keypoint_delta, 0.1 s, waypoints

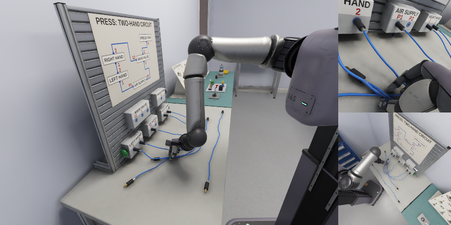R -31 461 514, -43 90 -5, -12 0 99, 8, tips 13 25 105, 13 54 105, 6 37 62, -8 34 55. Base. Camera 479, -4 44 90, 100 8 0

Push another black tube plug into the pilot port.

R504503500499500507500499493t500505500i501496500m500500500r500500500 B500500500
